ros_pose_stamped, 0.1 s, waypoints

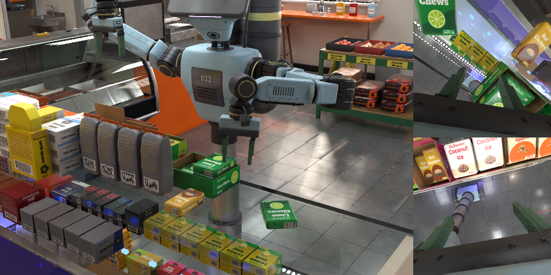R 288 -299 342, -1 0 -100, 0 -100 0, 110. L 432 354 124, 13 0 -99, 46 -88 6, 61. Camera 1570 1126 702, -74 -57 -35, -61 80 -2
right_pose: {position: {x: 0.2883, y: -0.2993, z: 0.3418}, orientation: {x: -1.000, y: 0.000, z: 0.003, w: 0.001}}
right_gripper: {position: 0.1100}
left_pose: {position: {x: 0.4320, y: 0.3542, z: 0.1237}, orientation: {x: 0.969, y: 0.240, z: 0.062, w: 0.018}}
left_gripper: {position: 0.0612}

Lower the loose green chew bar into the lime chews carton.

right_pose: {position: {x: 0.2877, y: -0.2993, z: 0.3417}, orientation: {x: -1.000, y: 0.000, z: 0.000, w: 0.000}}
left_pose: {position: {x: 0.4453, y: 0.4523, z: 0.1037}, orientation: {x: 0.960, y: 0.275, z: 0.043, w: 0.013}}
